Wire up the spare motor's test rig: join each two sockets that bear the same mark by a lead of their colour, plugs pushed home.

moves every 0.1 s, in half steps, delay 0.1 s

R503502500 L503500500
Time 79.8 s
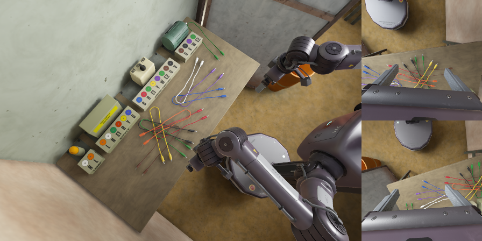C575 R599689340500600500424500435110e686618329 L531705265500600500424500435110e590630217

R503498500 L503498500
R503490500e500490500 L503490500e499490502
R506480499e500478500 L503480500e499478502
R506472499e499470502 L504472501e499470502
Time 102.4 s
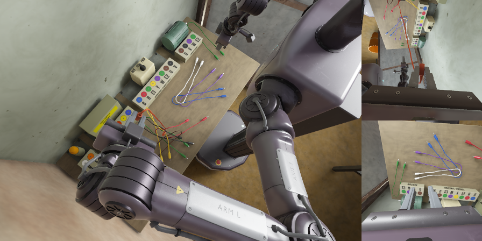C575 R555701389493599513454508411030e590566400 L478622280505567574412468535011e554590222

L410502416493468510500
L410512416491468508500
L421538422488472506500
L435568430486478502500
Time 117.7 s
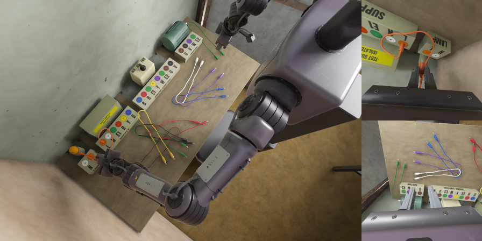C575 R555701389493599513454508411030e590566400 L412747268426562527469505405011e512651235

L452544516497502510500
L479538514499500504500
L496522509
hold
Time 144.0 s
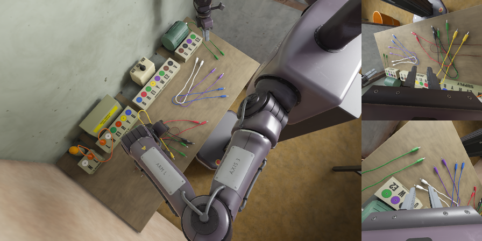C575 R549742429521594472514468406030e597635445 L495711294533586538435550443023e521611225

R545526520508560473500
R542524517507554475500e509520502
R542522514508550476500e509514502
R540520513508546476500e510516500
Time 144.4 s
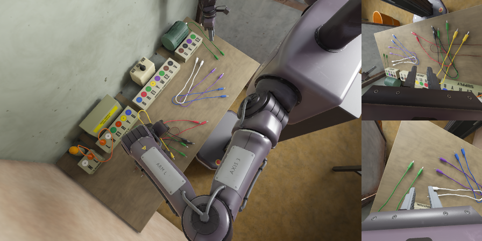C575 R559747433525591466466476409030e600640446 L495711294533587538435550443023e521611225

R539520512509542479500e509516502
R534518511507538480500
R533514510505532484500
R528512506505528486500
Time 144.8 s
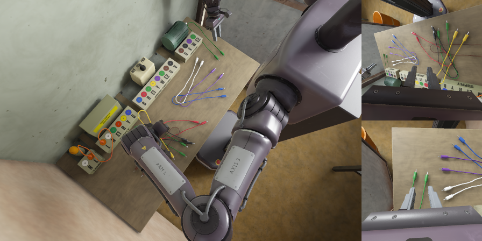C575 R567751436529588463436489424030e603643446 L495711294533587538435550443023e521611225

R524510505505524486500
R519508505504520488500
R516506502503514492500
R512504501501510496500
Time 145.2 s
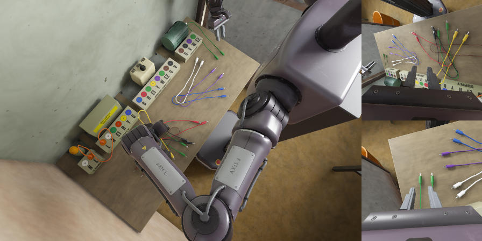C575 R571753437531587461423498436030e604645446 L495711294533587538435550443023e521611225

R507504500501506498500
R504502501
hold
hold
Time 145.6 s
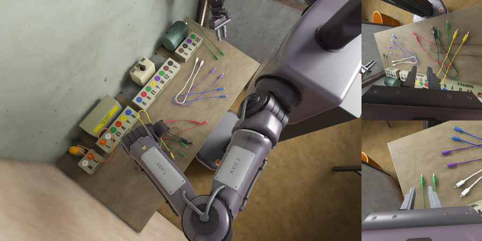C575 R572753437530587460421500439030e605645447 L495711294533587538435550443023e521611225

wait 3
R501502498
hold
R501502498
hold
hold
R506510495
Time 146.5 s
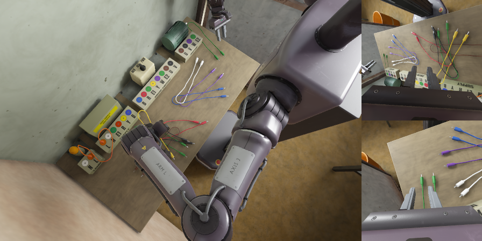C575 R572753437530587461421500439030e605645446 L495711294533587538435550443023e521611225

R511522488
R516538482
R520550477
R519560475
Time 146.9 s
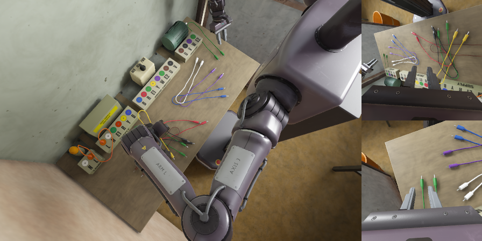C575 R575761433531587460421500439030e606650445 L495711294533587538435550443023e521611225

R518564476
R516562482e485530483
R511556488
R506542495
